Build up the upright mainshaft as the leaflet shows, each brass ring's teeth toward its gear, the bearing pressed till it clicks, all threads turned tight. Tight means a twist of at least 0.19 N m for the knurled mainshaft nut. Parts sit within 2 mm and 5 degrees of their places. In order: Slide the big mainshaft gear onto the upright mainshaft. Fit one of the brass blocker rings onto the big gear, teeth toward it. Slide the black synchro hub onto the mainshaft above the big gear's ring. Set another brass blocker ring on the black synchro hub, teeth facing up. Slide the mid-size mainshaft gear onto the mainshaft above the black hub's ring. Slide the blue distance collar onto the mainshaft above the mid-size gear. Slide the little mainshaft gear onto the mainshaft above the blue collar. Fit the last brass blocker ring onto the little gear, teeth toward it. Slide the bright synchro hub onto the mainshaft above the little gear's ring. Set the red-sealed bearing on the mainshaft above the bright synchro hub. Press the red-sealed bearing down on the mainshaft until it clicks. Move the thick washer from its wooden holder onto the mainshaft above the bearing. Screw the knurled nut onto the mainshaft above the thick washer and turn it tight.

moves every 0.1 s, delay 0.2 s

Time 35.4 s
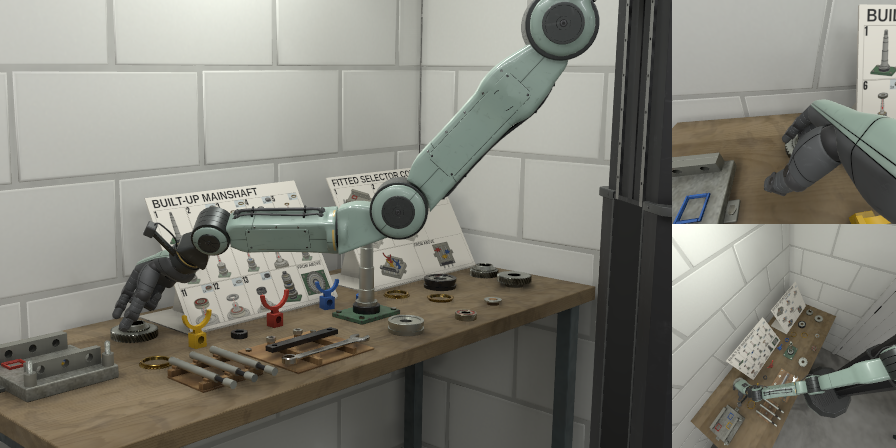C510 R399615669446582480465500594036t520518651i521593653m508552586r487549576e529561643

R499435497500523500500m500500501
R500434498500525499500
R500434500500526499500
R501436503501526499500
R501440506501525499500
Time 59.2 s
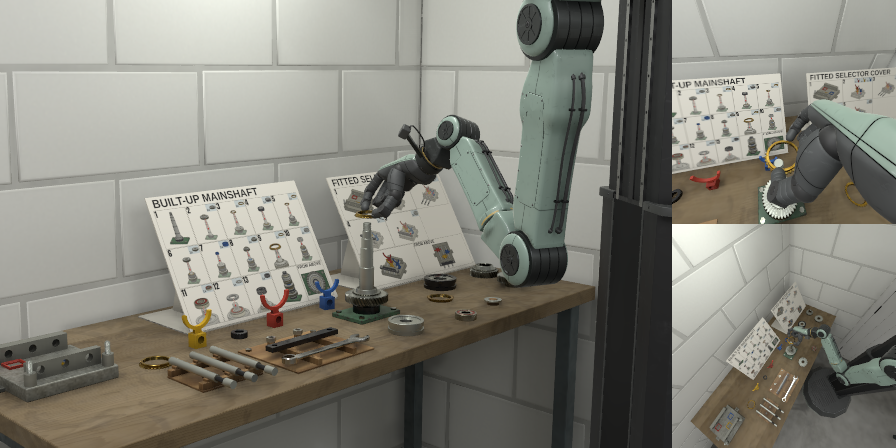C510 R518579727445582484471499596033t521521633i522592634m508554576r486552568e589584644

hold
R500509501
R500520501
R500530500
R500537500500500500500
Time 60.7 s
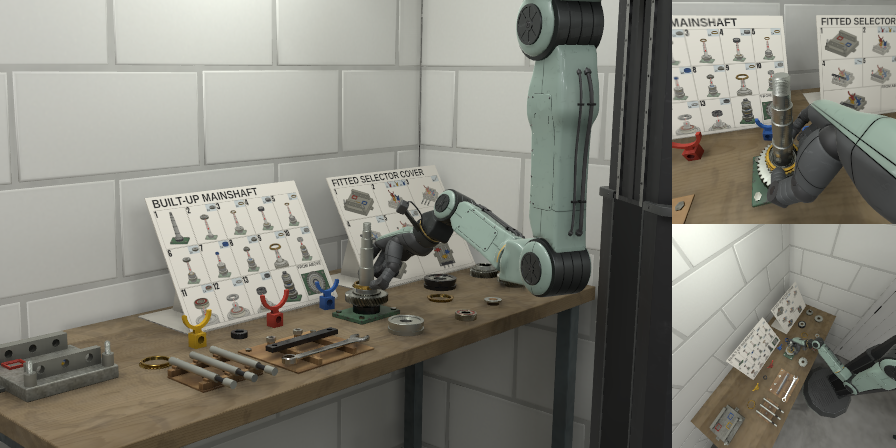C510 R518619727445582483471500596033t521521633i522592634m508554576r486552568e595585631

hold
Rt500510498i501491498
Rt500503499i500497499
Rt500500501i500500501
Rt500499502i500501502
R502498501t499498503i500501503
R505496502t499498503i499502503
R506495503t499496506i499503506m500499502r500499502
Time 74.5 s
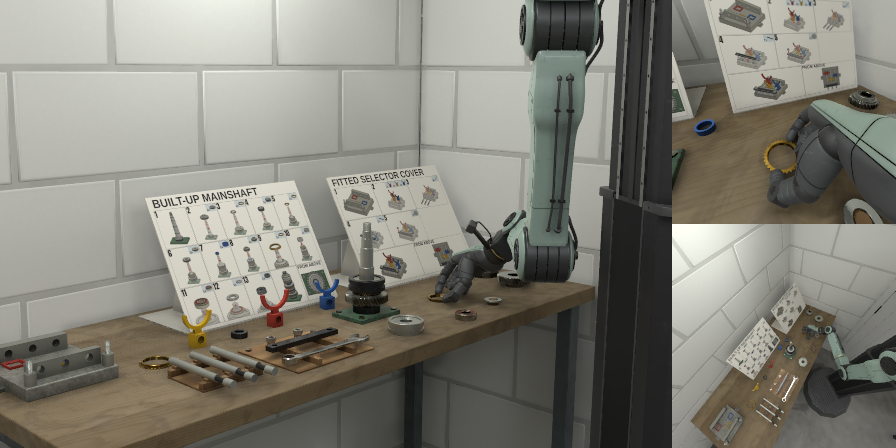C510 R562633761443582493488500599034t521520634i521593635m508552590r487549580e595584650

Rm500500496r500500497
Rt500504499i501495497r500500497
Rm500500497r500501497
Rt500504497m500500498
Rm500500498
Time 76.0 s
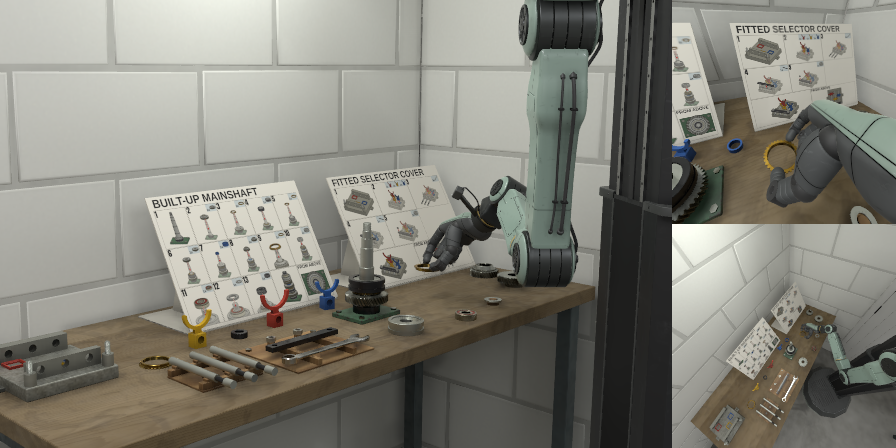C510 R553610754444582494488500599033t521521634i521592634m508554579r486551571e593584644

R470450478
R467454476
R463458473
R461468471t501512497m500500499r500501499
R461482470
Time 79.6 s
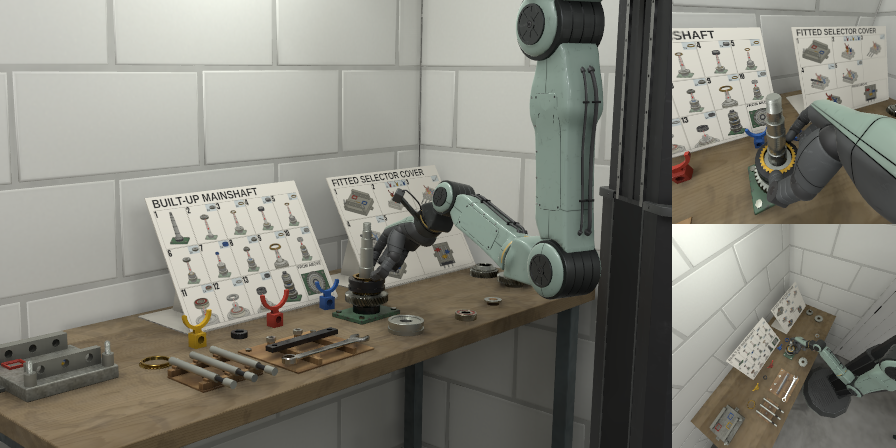C510 R521610727443582494489500599038t521517639i520596641m508554577r486552568e598584626

R542483515500512500500t503489502i501511501m500500507r500499506
R551484522500515500500t502489500i500509500
R556489527500517500500t500492500i500506500r500500502
R558493531500519499500t497495500m500500501
R558498534500521499500
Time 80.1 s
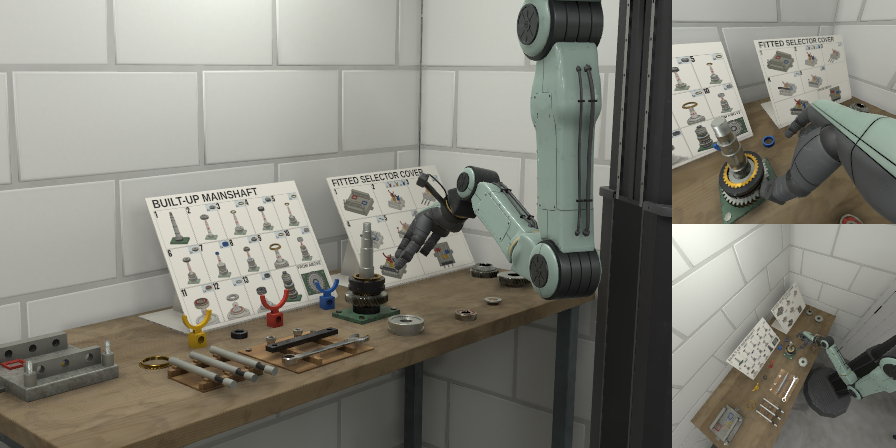C510 R543602736443582506511500599064t523500649i520613650m508553589r486548579e596584623

R557501535500521499500
R556504536500521499500
R555506537500521499500
R554508537500521499500
R554509538501521499500
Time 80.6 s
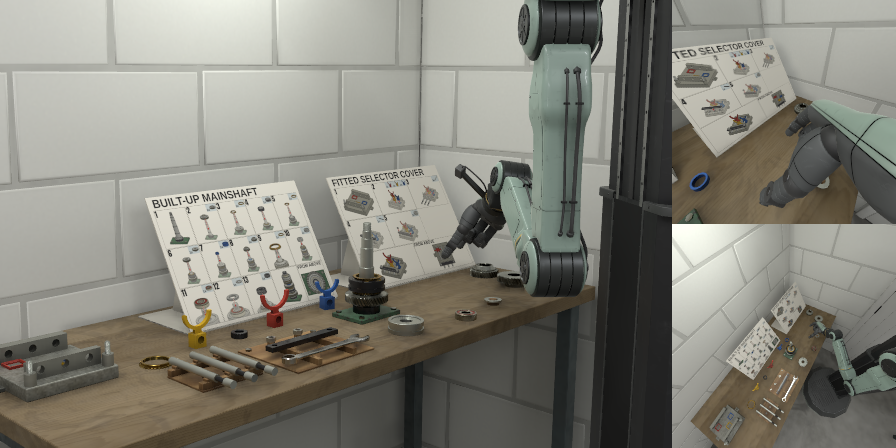C510 R572601753448582525544501590068t520497649i519615650m508553589r486548580e593585629

R554511538501521499500
R553513537500521499500
R548513533500518498500
R541513528501515498500
R532511521501511499500
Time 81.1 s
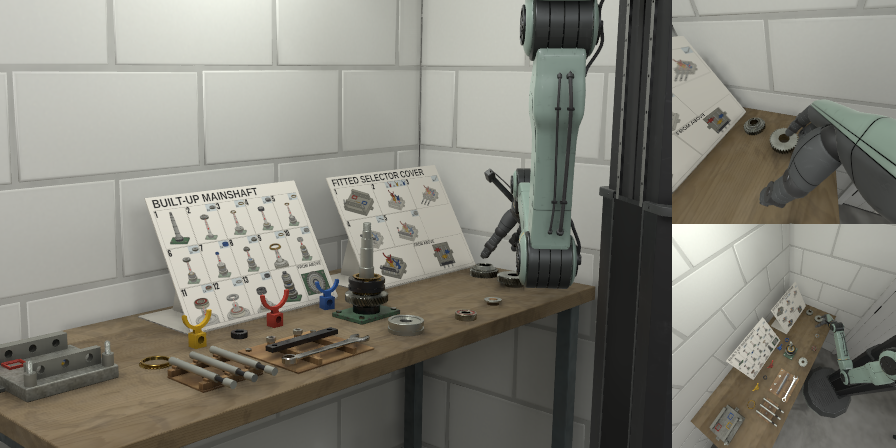C510 R605608776462582543576501565068t520497649i519615650m508553589r486548580e595584648

R521508514500507499500
R511504507500504499500
hold
hold
hold
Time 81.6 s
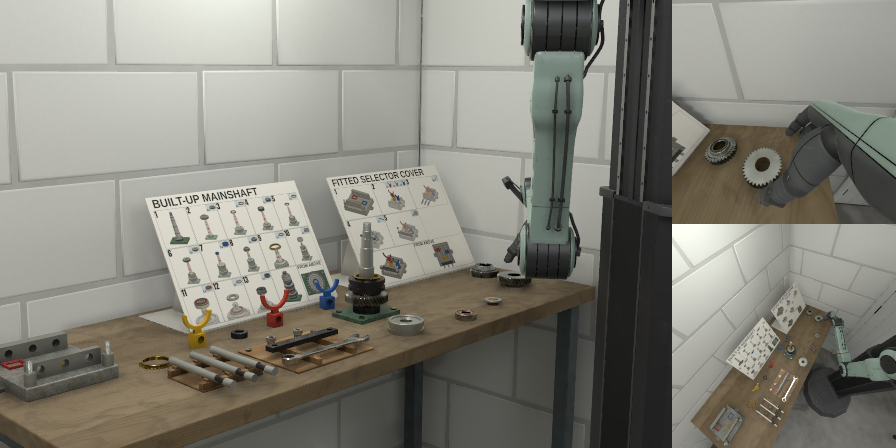C510 R618612785469582548585500553068t520497649i519615650m508553589r486548580e597583654

R497505505
R493511511
R490516517
R489520520
R491521515
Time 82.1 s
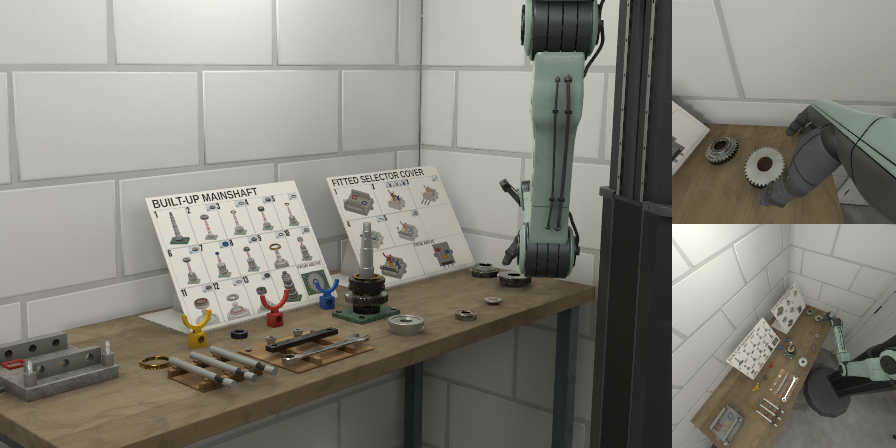C510 R616615788470582549585500553068t520497649i519615650m508553589r486548580e597582658

R495519509
R498517504
R499514501
R499508500
hold
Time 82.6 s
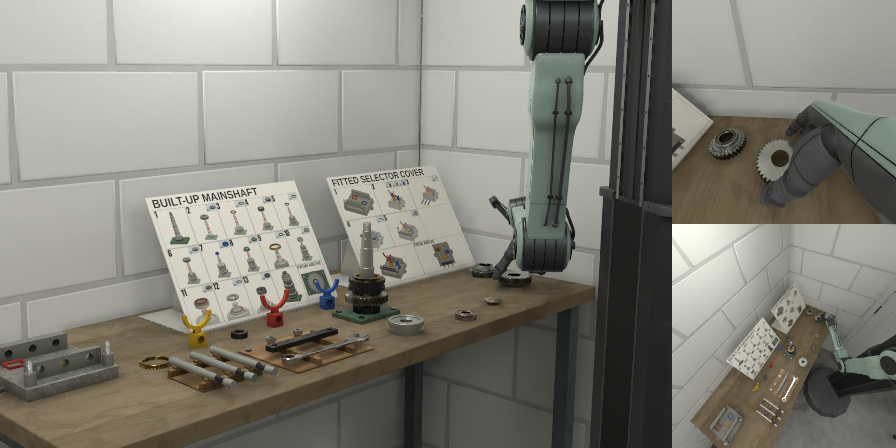C510 R613625794470582548585500553068t520497649i519615650m508553589r486548580e596581662

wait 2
Rt500503500i500497500
Rt500504500i500495500
Rt500504500i500495500
Rt499504500i500495500
Rt499504500i500495500
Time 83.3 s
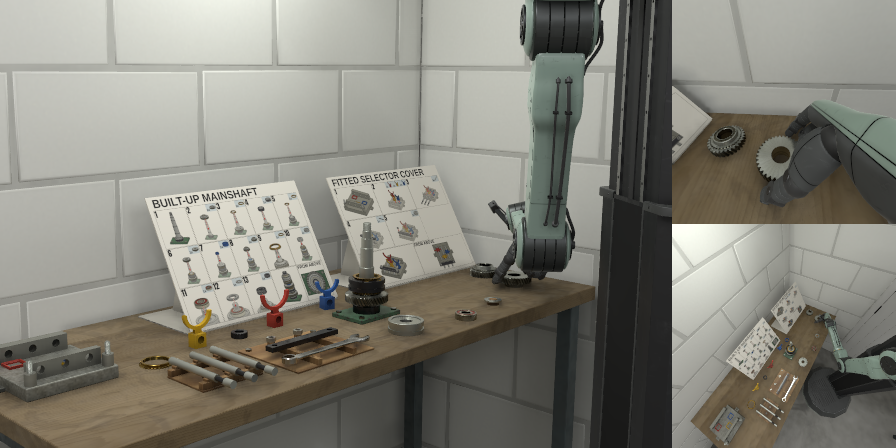C510 R612627794470582549585500553064t520499649i520612650m508553589r486548580e596581662

Rt500504500i500495500
Rt500504500i500495500
Rt500504500i499500500
R500500500t500504500i500501500
Rt500502500i500496500
Rt500509500i501488500m500500498r500500497
Rt501516500i502482500m500500496r500500496
R498496499t501518500i502481500
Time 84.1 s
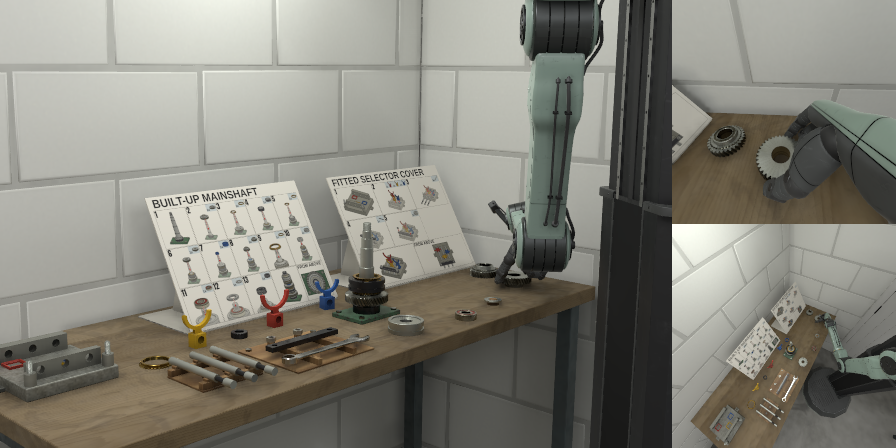C510 R612627794470582549585500553053t520507649i519605650m508553589r486548580e596581662

R495489496500498500500t501520499i502481499m500500496r500500497
R490478493500495500500m500500496r500500497
R484466488501492500500t503519499i501481499m500500496r500500497
R476458482501489500500m500500496r500501497
R469454477500485500500m500500496r500501497
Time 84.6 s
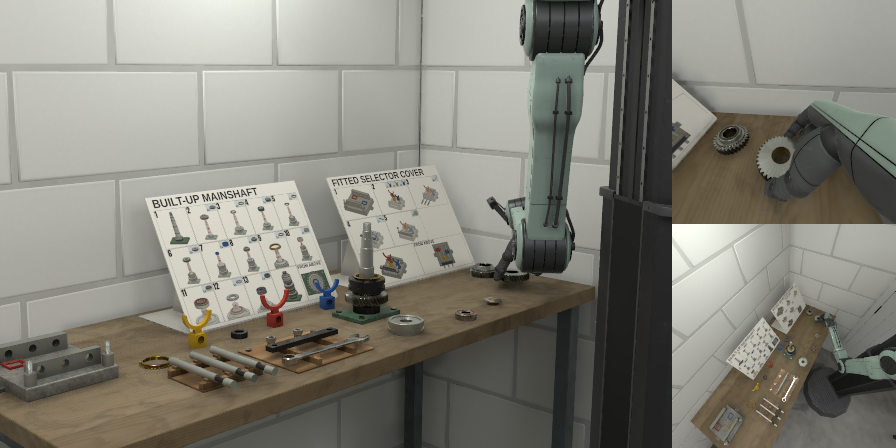C510 R610623792468582547583500556051t518508649i520603650m508553583r487549574e596582660

R462453473500482501500
R458455471500481501500m500501497r500501497
R456459469500480500500
R455462468500478501500
R454464468500478501500m500500499r500502498
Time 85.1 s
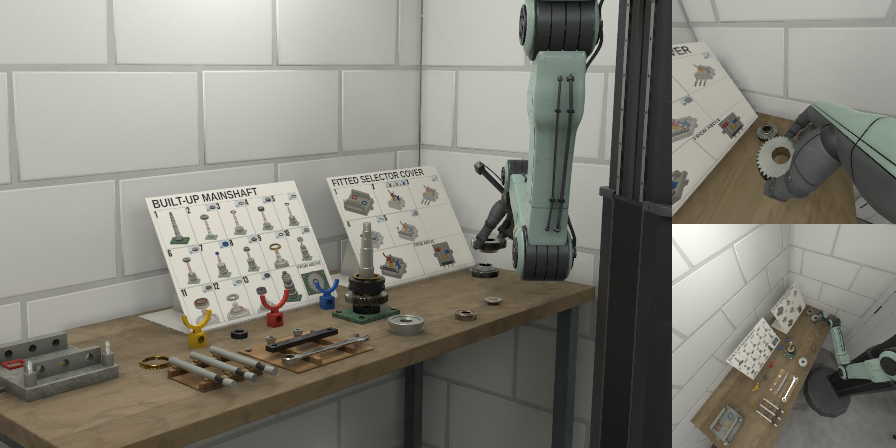C510 R589598777456582535561499579052t519508649i519603650m508553577r486550569e594584650

R453465468500478501500
R451468467499477501500
R450470466499477501500
R450473466499477501500
R448475465500477501500
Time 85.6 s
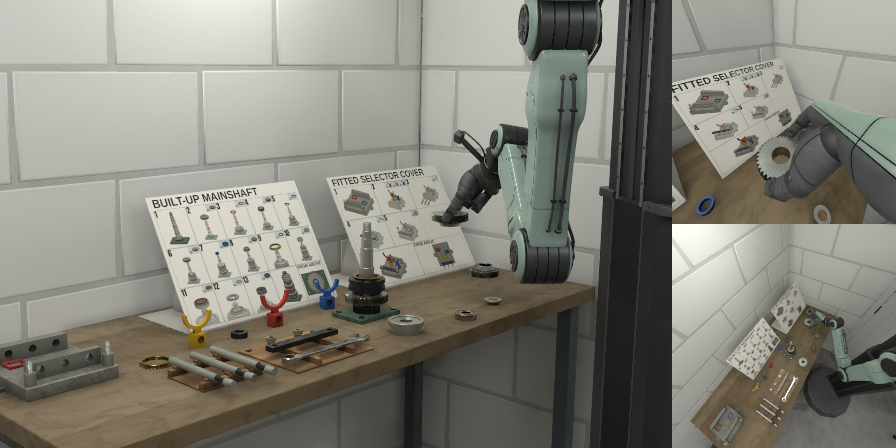C510 R565582761446582517529499596052t519508649i519603650m508554576r486552567e593584649

R447479465500477501500
R447484464499477501500
R450490466499478501500
R455497470499481501500
R464503476499485501500
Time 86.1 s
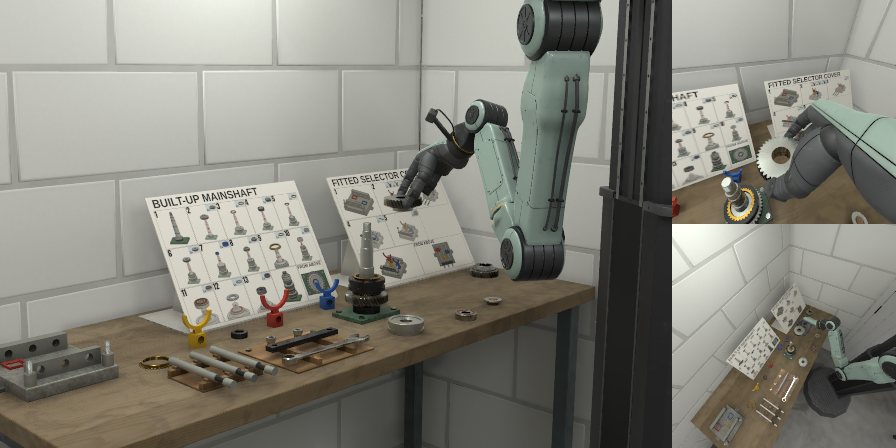C510 R533570738445583491483500599052t519508649i519603650m508554576r486552567e589583653

R475507483499490501500
R486506490500494501500
R495502496
hold
hold
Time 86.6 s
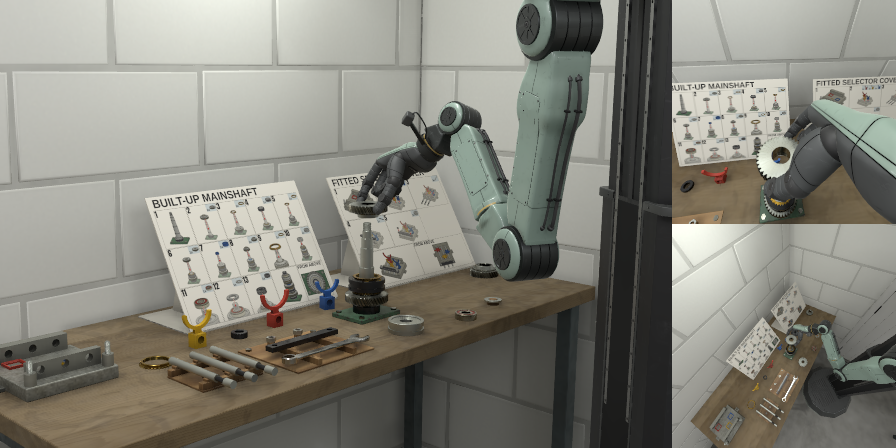C510 R518573728448583479463500593052t519508649i519603650m508554576r486552567e587583652

hold
R501508500
R501519499
R501529499
R501535499
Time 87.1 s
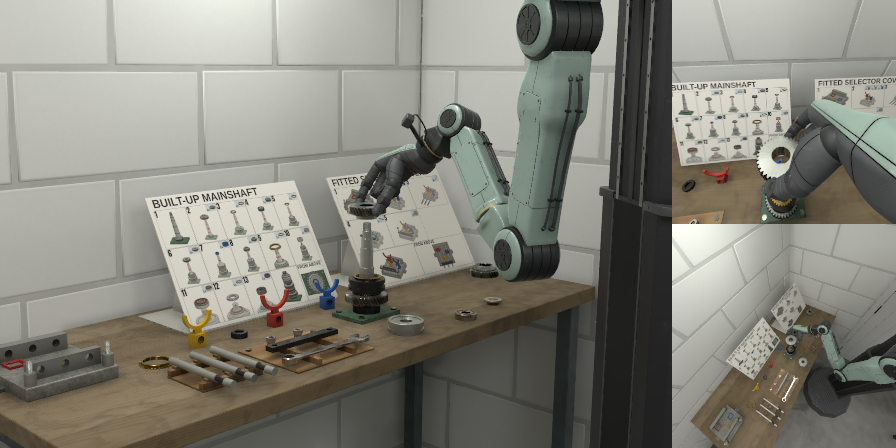C510 R518574728447582479463500593052t519508649i519603650m508554576r486552567e587583651

R501538500
R501536500
R501528500
R501520500
R501515500
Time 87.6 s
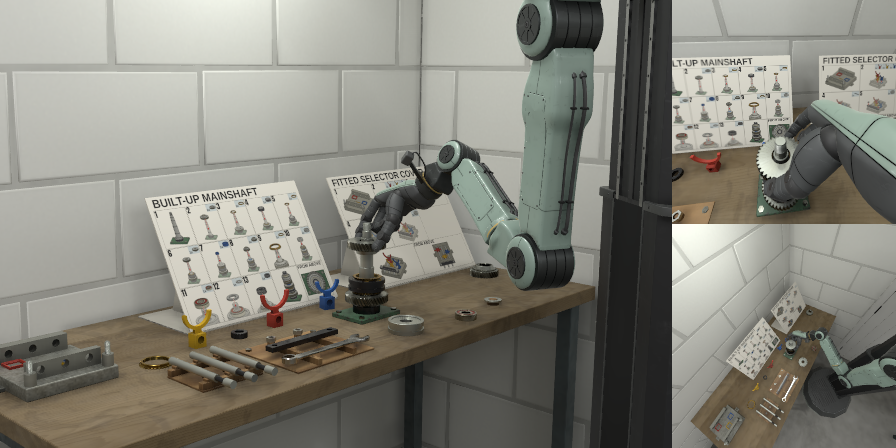C510 R518596728447582478462500593052t519508649i519603650m508554576r486552567e592585639

R501514499
R500516499
R500513500
R501507500
hold
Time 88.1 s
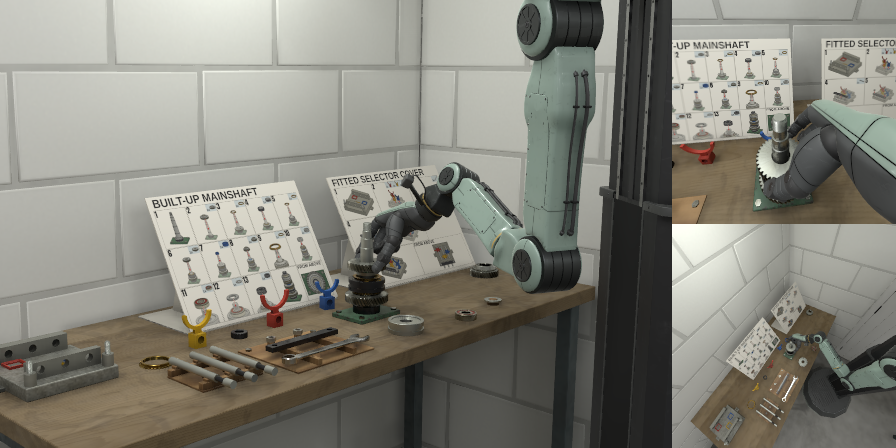C510 R518606728447582479463500593052t519507649i519603650m508554576r486552567e593585636

hold
R500501500t502518500i502484500
Rt502510501i501493501m500500502r500499501
Rt501500502i500506502m500499506r500498504
Rt500486500i500519499m500498509r500497508
Rt500486499i501517498m500499510r500497508
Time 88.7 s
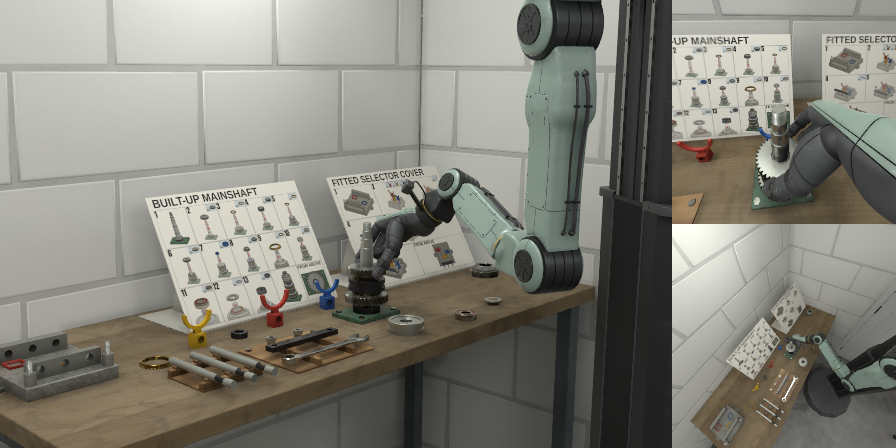C510 R519607728447582479463500593053t520507650i519605651m508553578r486551568e593585636

Rt500485498i501514497m500500507r500498508
Rt499490498m500501505r500500506
hold
Rm500500501r500500501
Rt500499500
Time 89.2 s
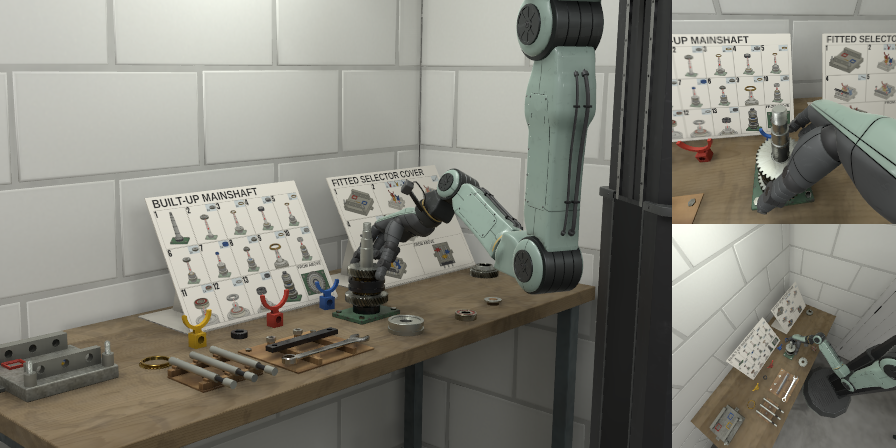C510 R518607728447582479463500593081t520488648i520625648m508552589r487548579e593585636

hold
hold
R506495504t500504501i499492501
R512491510500499500500t500507501i499488501
R515494523500498500500t500510501i500487501
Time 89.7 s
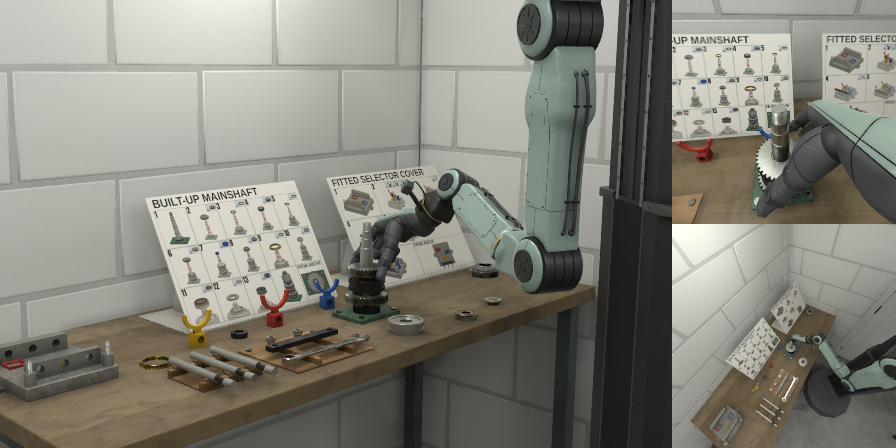C510 R519607728447582479463500593083t519487647i520625648m508552590r487548580e593585636

R514501537499497500500t500511501i500489501
R508511547499497500500i500490500
R502520552500497500500t500501500i500489500
R499524548501497500500t501492499i500490500
R499523540501498500500t500491499i500490500
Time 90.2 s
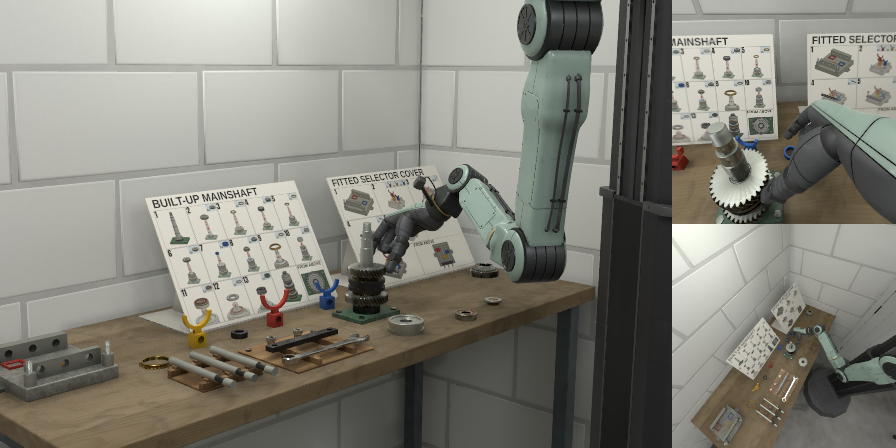C510 R525610749448582475457501590058t519500650i519603650m508552590r487548580e589583655

R500518529501499499500t500504500i500498500m500500499
R501512519t500501500i500499500m499500500
R501506509501500500500t500503500i500498500m499500500
Rt500503499m500500501
R500501499t500508500i500497500m501500500
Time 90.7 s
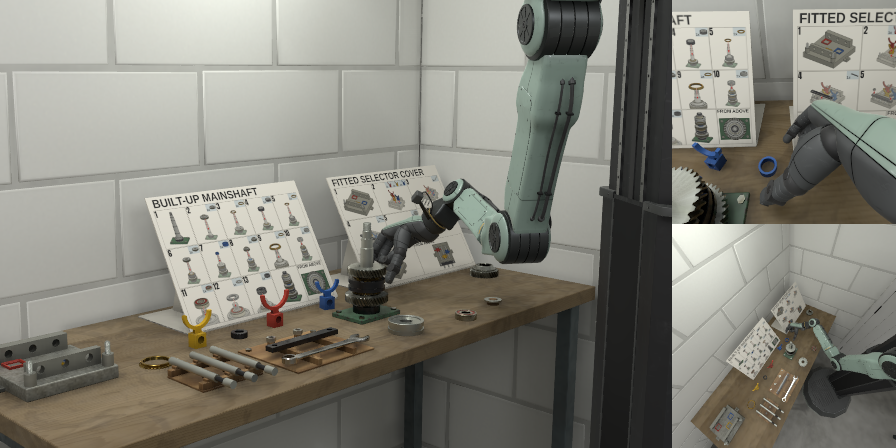C510 R525618763449582474455500589059t519496649i519596650m507552589r487548580e587579668

Rt500510500
Rt500510500
Rt500510500
Rt500510500
Rt500510500
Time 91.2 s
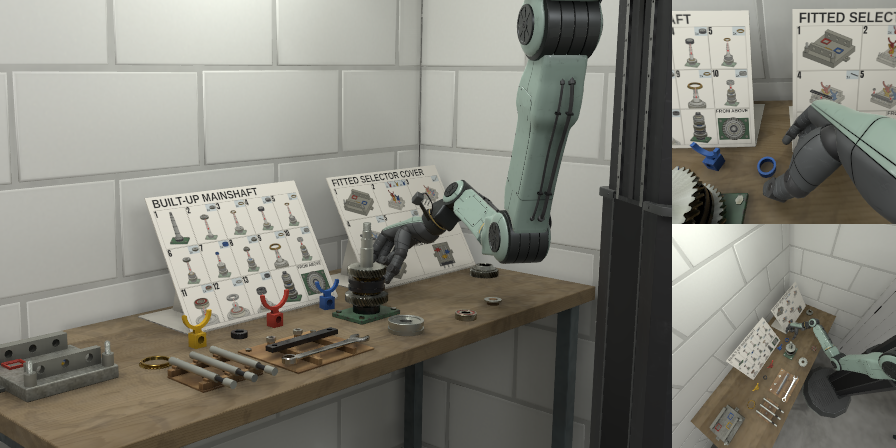C510 R525618763449582474455500589045t519508649i519593650m508552589r487548580e587579669

Rt501504499i501493499m500500499r500500499
Rt500499500i500500499m499500500r500501500
R499501499t500499500i500505500r500500501
R494506496m500500501r500500501
R489513493
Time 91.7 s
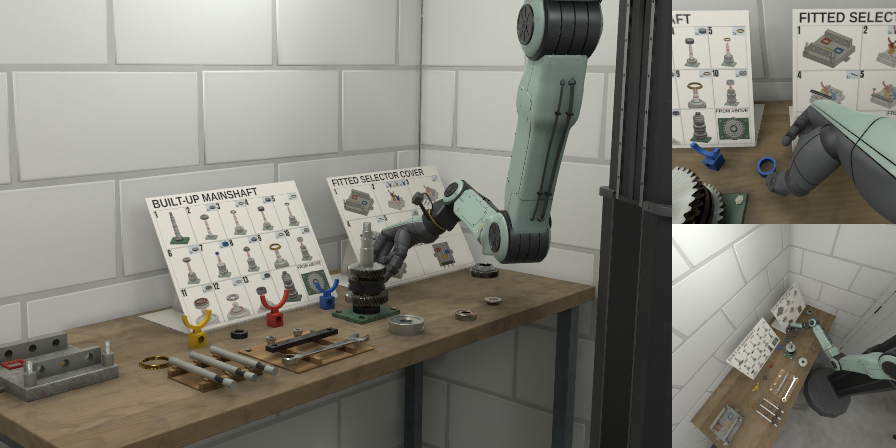C510 R525618763449582474455500589036t520516649i520590649m508552589r487549579e587579669

R486518492
R486520493
R491519495
R496515497
R499507499
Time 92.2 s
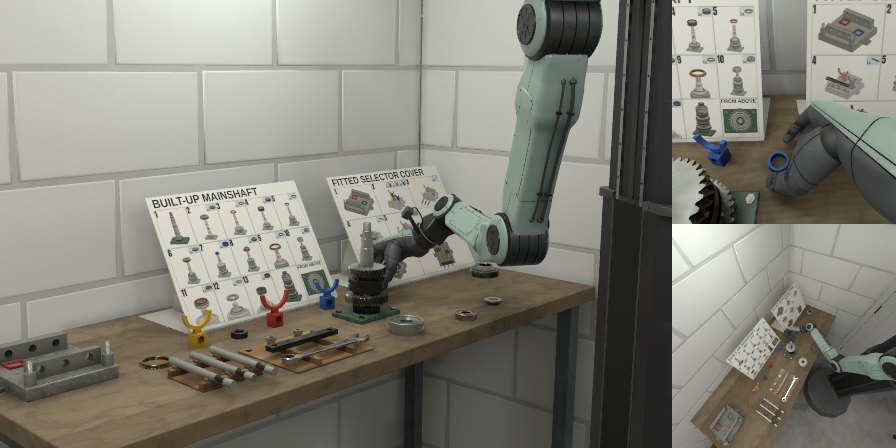C510 R519627760449582474454500589038t519516649i520596650m508552590r487548580e586580666

hold
hold
Rt500504500i500498500
Rt500506500i500495500
hold
Rt500505500i500495500
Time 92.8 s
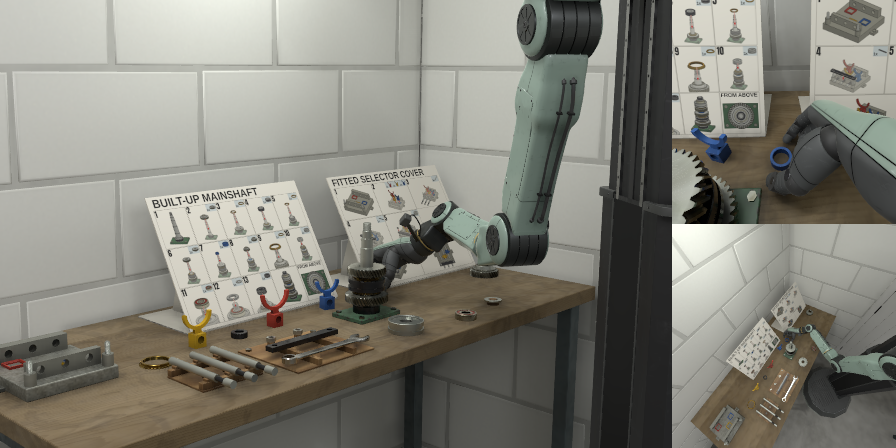C510 R518630760449582474455500589035t520519649i520594650m508552590r487548580e586580666

Ri500495500
Rt500504500i500495500
Rt499504500i500495500
Rt499504500i500495500
Rt499505500i500495500
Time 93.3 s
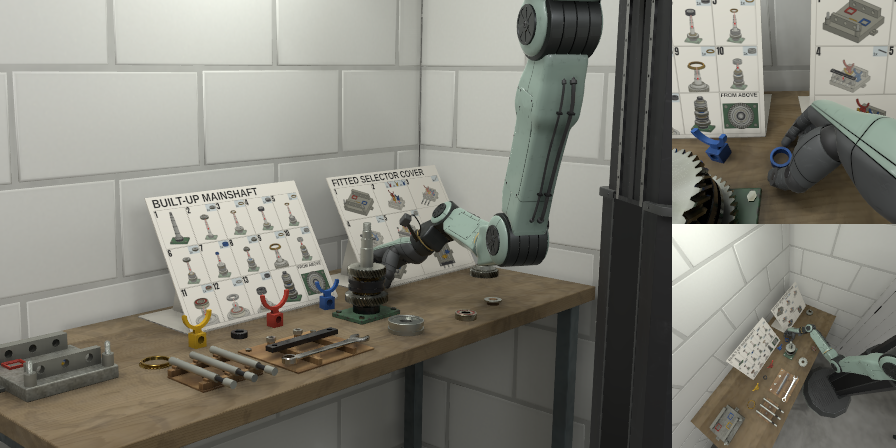C510 R518630760449582474455500589026t520525649i520587650m508552590r487548580e586580666

Rt499505500i500495500
Rt500506500i501495500
Rt500503499i500497499
R500501500t500508498i501493498m500500497r500500497
Rt500509498i501492498m500499496r500500496
R500498500500501500500t500507498i501495499
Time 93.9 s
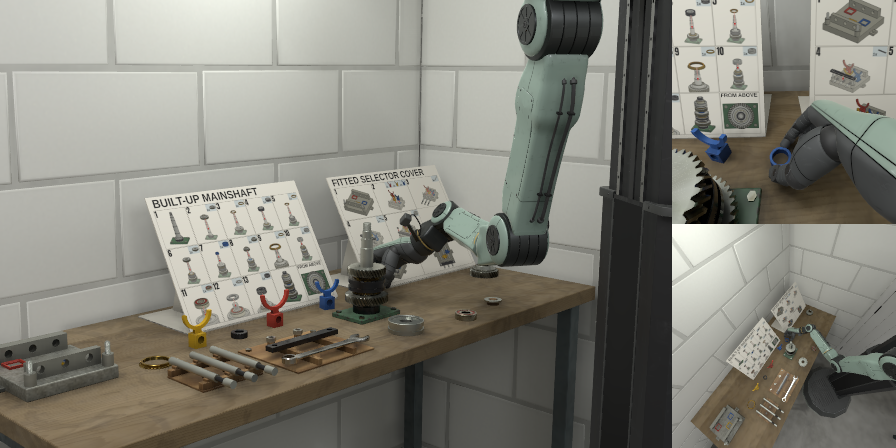C510 R518630760449582474455500589019t520529649i520582650m508552590r487548580e586580666

R500491500500502500500t500508498i501494499m500500496r500500496
R500482498500504500500t500505499i500495499m500500496
R500472496500507500500m500500496r500500497
R500463494500510500500t501506499i501493499m500500496r500501497
R500455491500513500500t501508499i501492499m500500496r500501497
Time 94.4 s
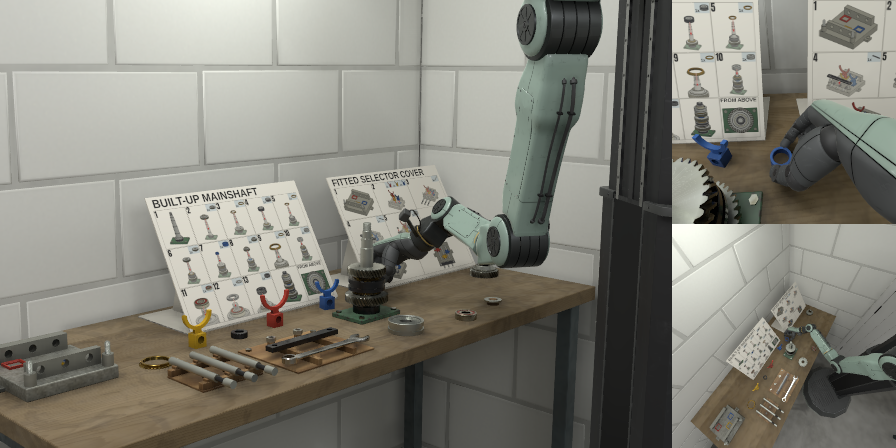C510 R519624759448582477459500591018t519530648i520582650m508552583r487548574e586581662

R500451489500515500500t501509498i501491498m500500497r500501497
R500450485500517500500t501511498i501490498m500501497r500501497
R500449482500519500500t502512497i502488497
R499451479499522500500m500501498r500501498
R499454476499524500500m500501498r500502499
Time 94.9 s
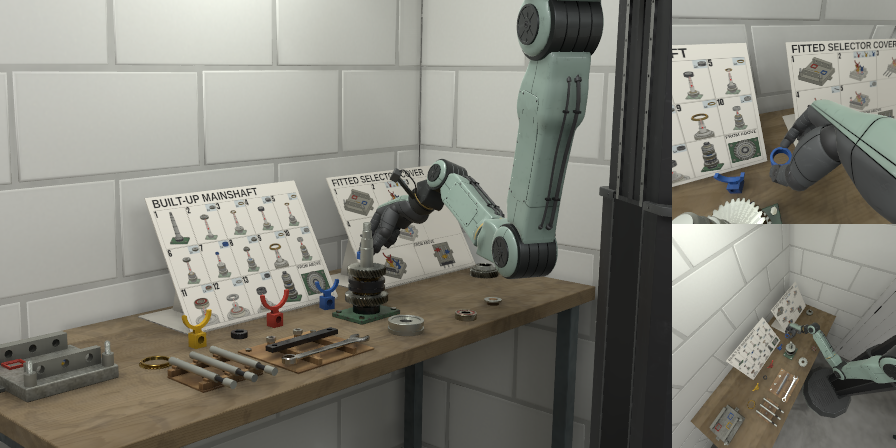C510 R519601755444582491484500599018t519530649i520582650m508552578r487550570e587583653

R499460474500525500500m500501499
R499471472500525500500t501512498
R498479471499524500500
R498487469499523500500
R498496468499521500500
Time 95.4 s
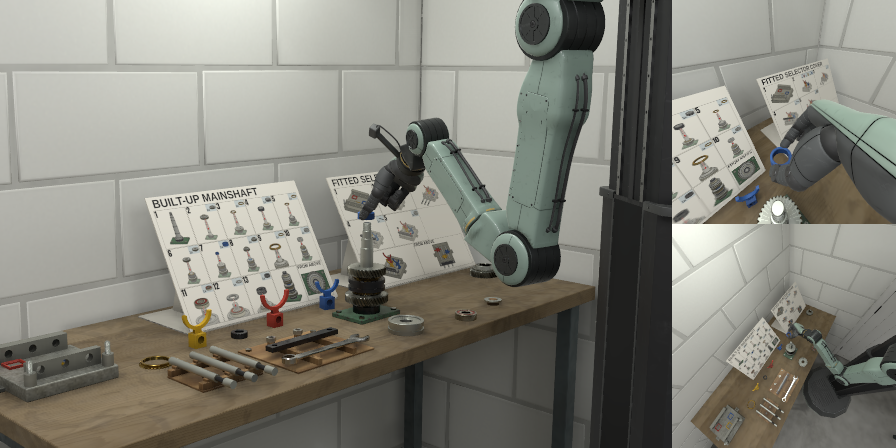C510 R519578742445582518530499595019t520530648i520581650m508554576r487552568e585584646

R499501472499516499500
R499503478500510499500
R499503488499505499500
Rt501511498i501490498
R499501500t501509498i501491498
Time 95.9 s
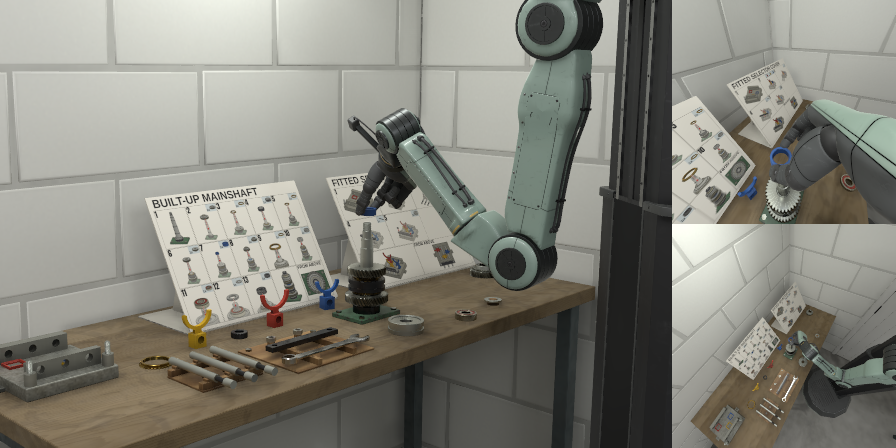C510 R519574728454581536561499579019t520530649i520581650m508554576r487552568e584584642

R500501500t500505499i500495499
Rm500500501r500499501
Rm500500502
R500503500
R499512500
